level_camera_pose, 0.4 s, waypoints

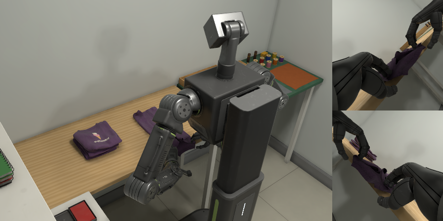R 187 1180 1329, -65 73 22, -69 -68 24, 28, tips 13 19 104, 18 60 105, 3 61 105, -11 59 102, -23 61 92. L 74 1181 1247, -1 73 68, 2 68 -73, 27, tips 13 -21 104, 18 -59 105, 4 -62 105, -11 -59 102, -23 -60 92. Base. Camera 1181, 2 59 81, 100 -3 0
R547795582435573522431432524028t500500500i500500500m500500500r500500500l500500500 L519795562499573568502568427027t500500500i500500500m500500500r500500500l500500500 B500500500

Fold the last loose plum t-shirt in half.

R546794582436574522430432524016t501512498i500493499m500495499r500494500l500493500 L519794563499574567502567426016t500495501i500506500m500508500r500505500l500505500
